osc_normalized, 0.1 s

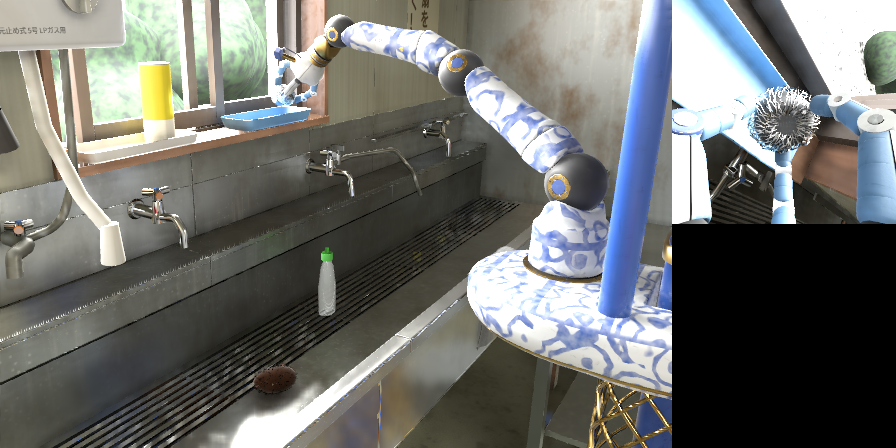R 843 -114 532, 77 -11 -63, 19 -90 40, 56, tips 0 -38 146, 32 17 146, -30 16 146. Camera -205 1181 716, 54 -78 -31, -82 -57 0

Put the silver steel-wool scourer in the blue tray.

[0.022, 0.000, -0.036, 0.000, 0.000, 0.000, 0.42, 0.000, 0.000, 0.000, 0.000, 0.000, 0.000, 0.000, 0.000, 0.000]
